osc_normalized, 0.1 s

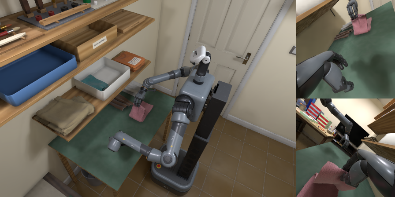R 476 11 145, 2 41 -91, 1 91 41, 3, tips 16 30 123, 24 49 124, 6 50 126, -13 48 121. L 420 433 119, 0 -1 -100, -70 72 0, 51, tips 17 -13 124, 27 -80 124, 6 -80 124, -16 -80 121. Base. Camera -58 998 1365, 29 -64 -71, -88 -47 7

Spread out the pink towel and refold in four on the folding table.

[-0.002, -0.062, -0.026, 0.030, -0.009, -0.003, 1.00, 0.000, 0.000, 0.000, 0.000, 0.000, 0.000, 0.000, 0.000, 0.000, 0.000, 0.000, 0.000, 0.000, 0.000, 0.000, 0.000, 0.000, 0.000, -0.06, 0.000, 0.000, 0.000, 0.000, 0.000, 0.000, 0.000, 0.000, 0.000, 0.000, 0.000, 0.000, 0.000, 0.000, 0.000]
